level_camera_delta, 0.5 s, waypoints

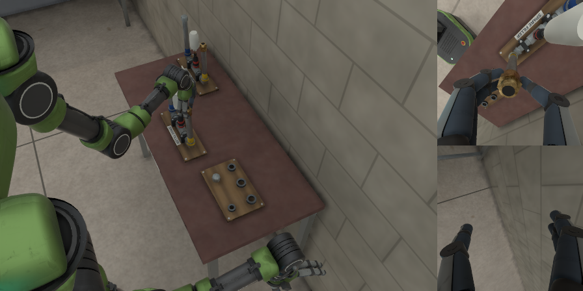R 214 1122 407, 54 83 14, 79 -56 24, 126, tips 0 -75 146, 12 74 147, -12 74 147. L -143 1132 1101, -2 100 -7, 38 7 92, 25, tips 0 23 144, 12 -19 146, -12 -19 146. Base. Camera 2129, -1 78 63, 100 1 0

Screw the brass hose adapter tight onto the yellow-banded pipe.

R500500500500500500500i500500500m500500500 L500499500500459500507t500504500i500495500m500496500 B500500500
